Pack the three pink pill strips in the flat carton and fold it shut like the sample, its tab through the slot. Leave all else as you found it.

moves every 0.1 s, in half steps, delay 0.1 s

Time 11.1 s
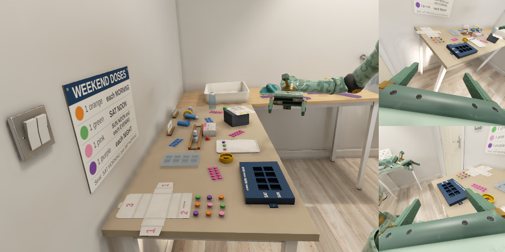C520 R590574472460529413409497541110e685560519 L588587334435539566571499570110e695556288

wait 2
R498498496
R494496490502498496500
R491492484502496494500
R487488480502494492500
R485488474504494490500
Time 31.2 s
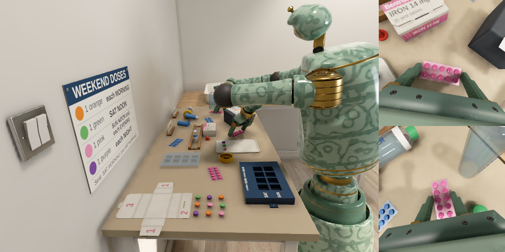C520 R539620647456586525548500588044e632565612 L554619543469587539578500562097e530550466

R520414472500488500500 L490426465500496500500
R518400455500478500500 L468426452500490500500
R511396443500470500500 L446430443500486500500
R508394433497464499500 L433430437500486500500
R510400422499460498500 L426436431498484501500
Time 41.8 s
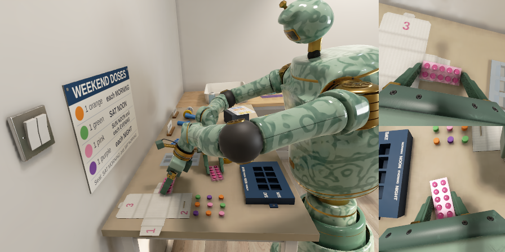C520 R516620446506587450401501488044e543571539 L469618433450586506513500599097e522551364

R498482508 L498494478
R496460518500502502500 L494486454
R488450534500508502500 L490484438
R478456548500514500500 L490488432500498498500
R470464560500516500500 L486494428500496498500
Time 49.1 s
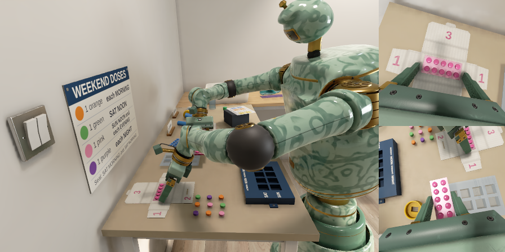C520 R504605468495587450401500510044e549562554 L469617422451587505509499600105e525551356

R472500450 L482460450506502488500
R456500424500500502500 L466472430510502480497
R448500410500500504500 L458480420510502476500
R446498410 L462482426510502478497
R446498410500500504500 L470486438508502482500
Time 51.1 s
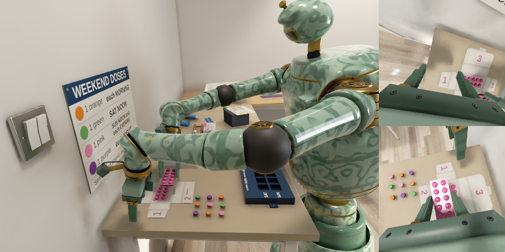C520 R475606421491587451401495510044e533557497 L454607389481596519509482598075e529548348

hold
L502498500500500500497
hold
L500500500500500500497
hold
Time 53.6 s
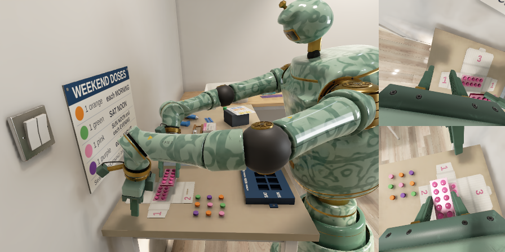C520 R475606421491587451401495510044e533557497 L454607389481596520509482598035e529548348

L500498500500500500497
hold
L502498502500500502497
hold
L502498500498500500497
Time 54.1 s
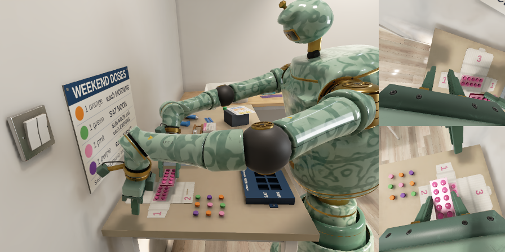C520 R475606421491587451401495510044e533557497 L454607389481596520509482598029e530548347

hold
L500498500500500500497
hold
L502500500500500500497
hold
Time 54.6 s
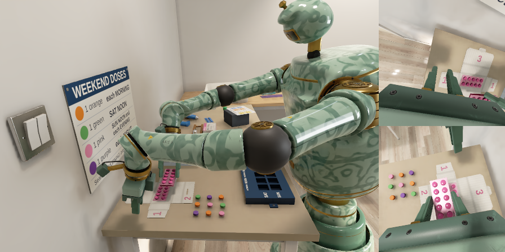C520 R475606421491587451401495510044e533557497 L454607389481596519509482598020e529548348

L502498500500500500497
R500500500
R490514502500500502500 L500498500500500500497
R478532502500500504500
R472544502500500506500 L502500500500500500497
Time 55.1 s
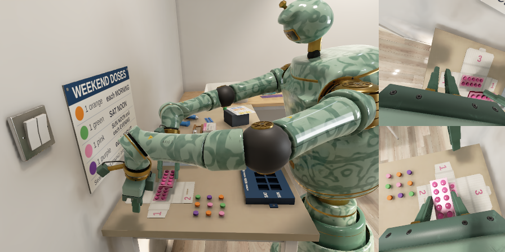C520 R473608421490586451401494510044e533557497 L454607389481596519509482598014e529548348

R474544502502500508500 L502498500
R484536502 L502498500500500500497
R494526502
R498514502 L500498500500500500497
R500504500500500500511
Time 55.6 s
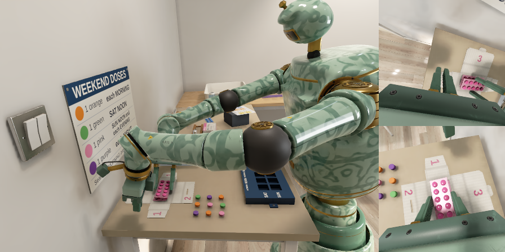C520 R469618421487586451401490510044e536561489 L454607389481596519509482598000e529548348

hold
hold
hold
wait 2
R504478512500506500497 L502500504
R506460524500514500485 L502502508
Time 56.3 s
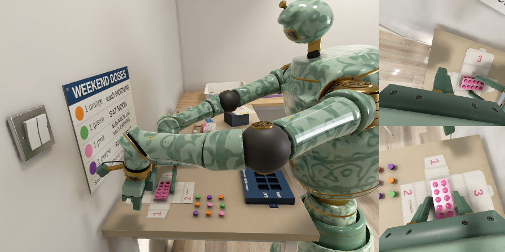C520 R469618421487586451401491510055e536561488 L454607389481596519509482598000e529548348

R502470534500530498500 L502504520498502498500e492494514
R498488534500544496473e496510558 L502506528496502496500
R496500536500550496500 L500506532496500496500
R494500538500552496488 L502508532496500496500
R494500538500552496500 L502506532498500496500
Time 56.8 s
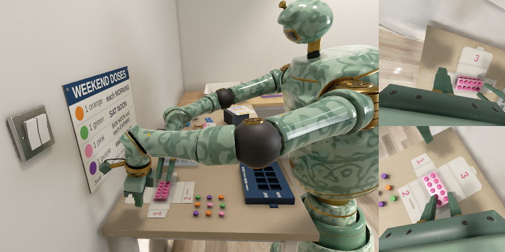C520 R468613431473587459410492544016e533562504 L454609395484597517509485598000e527547352

R496500538500550498491 L502506532498500496500
R496500538500550496500 L502508532496500496500
R496502540500552496495 L502508532496500496500
R496502540502552496500 L502506532498500496500
R498500538502552496500 L502506532498502496500
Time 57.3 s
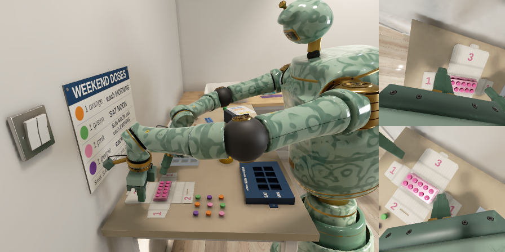C520 R467613441459588476440495580000e533562512 L454611404488598514508487599000e523548360

R500500538500552496500e498484502 L502506532496502496500
R500502540500552496500e496478500 L502506534496500496500
R498500540502552496500e496472494 L502506534496500496500
R500502538502552496500e494472488 L502508530496500496500
R500500536500548496500e496470490 L500508530498500496500
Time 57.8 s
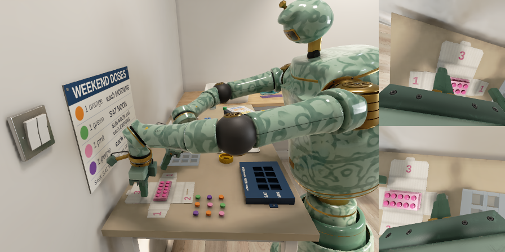C520 R466614452456590498485495599000e532557512 L454613413492599511509490599000e521549370

R502500534500542498500e496478490 L502506528498500498500
R502498520502526498500 L502502516
R502498506
R502498500500502500500
hold
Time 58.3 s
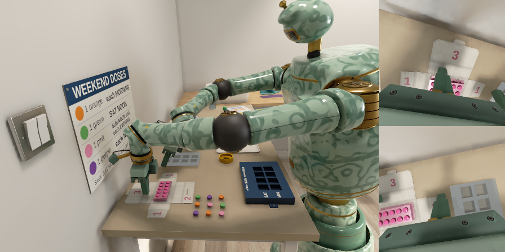C520 R466614457458591509510494599000e532552510 L454615417493599510509491599000e520550376

hold
hold
R506520504 L502510502500502500500
R510536510 L504522504
R506532508 L504524504
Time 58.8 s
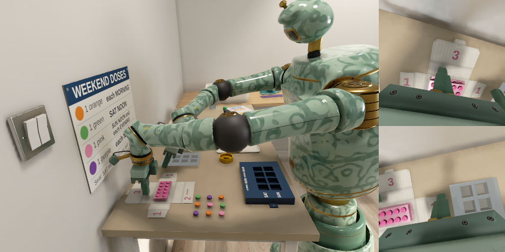C520 R467617458458590509510495599000e532553510 L454616417494599510510491599000e520550376

R502518502 L502516502500500500500
R502510498 L502512500
R502506500 L502510500
hold
L502510500
hold
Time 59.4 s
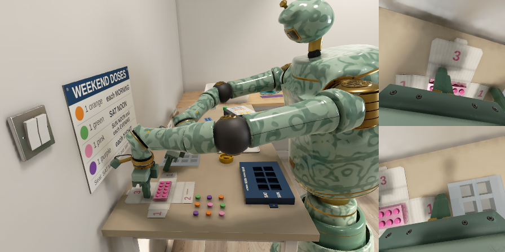C520 R467620459458590509510495599000e532556511 L454619418493599510510491599000e520553377

hold
R502504494 L502512500
R502502490
R500502484
R500502482
R500502486
hold
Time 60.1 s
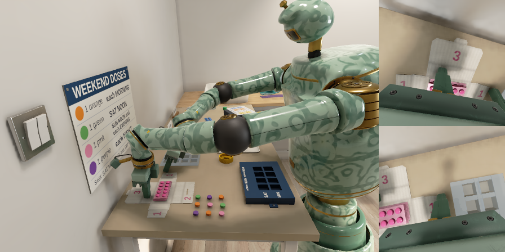C520 R467620457458590510511494599000e532556509 L454619418493599509510491599000e520553377

hold
R500500492
R500496494
R500492494
R498488494
R498488492
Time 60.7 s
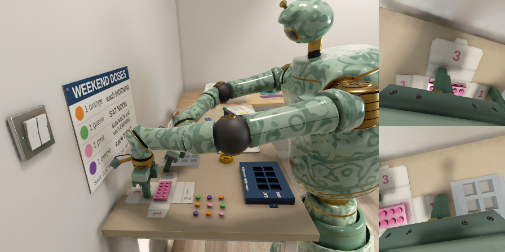C520 R467620457458590510511494599000e532556509 L454619418493599509510491599000e520553377

R498486492
R500484492
R500484490496498500500
R498488488486498500500
R498490486474500502500
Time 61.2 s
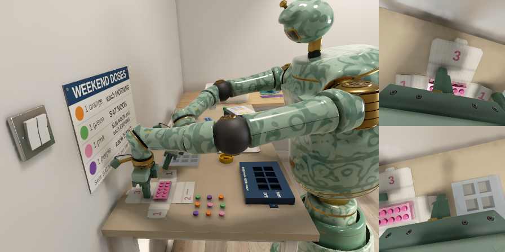C520 R467616456458590509510495599000e532554509 L454619418493599509510491599000e520553377

R498490484468500504500
R498494484466500504500
R498504488468500504500
R498512494470500504500
R498512488472498502500
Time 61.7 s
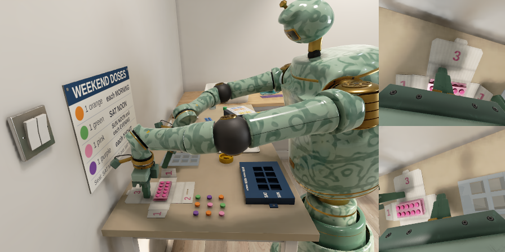C520 R467614453456588485510521597000e534559519 L454619418493599510510491599000e520553377

R496508478476498502500
R496512466486500502500
R496516462
R498512474
hold
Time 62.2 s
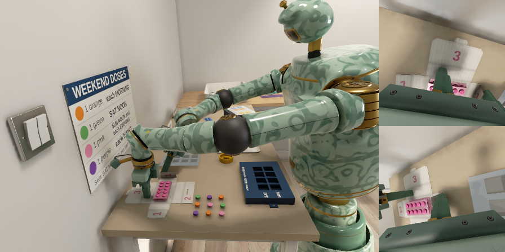C520 R466618446454584470509538592000e536567519 L454619418493599509510491599000e520553377

hold
hold
hold
R502502514516500498500
R504502528532500496500
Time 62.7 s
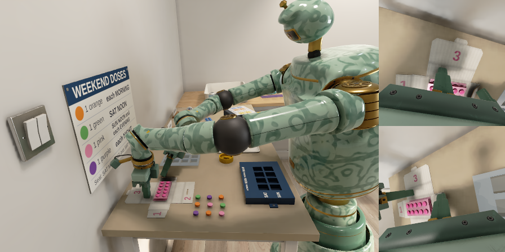C520 R466618445454584470509538592000e536567518 L454619418493599509510491599000e520553377

R502508526536500496500
R500514516538500496500
R500510504538502496500
R500504496536502496500
R498504490522500498500
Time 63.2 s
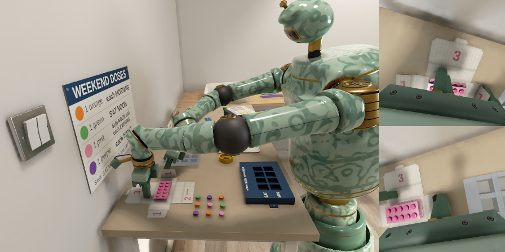C520 R467620450457590499510506599000e533559508 L454619418493599510510491599000e520553377

R498502486
R498500488492500500500
R500494494482500500500
R500490496472498502500
R498488494464500504500
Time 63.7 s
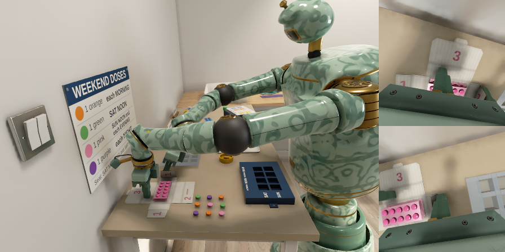C520 R467620448458591503511502599000e533557504 L454619418493599509510491599000e520553377

R498486490462500504500
R498486488462500504500
R498486482462500504500
R496490478464500504500
R496494476466500504500
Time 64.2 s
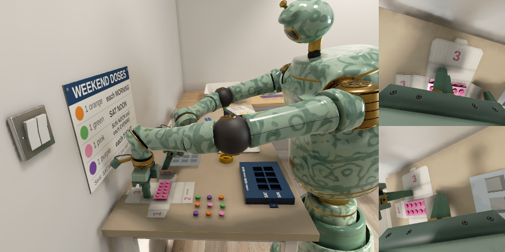C520 R466616446455585473510535593000e535565518 L454619418493599509510491599000e520553377

R496498472468500504500
R496504472476500504500
R496508474486500502500
R500504500498500500500
R502496530506500500500
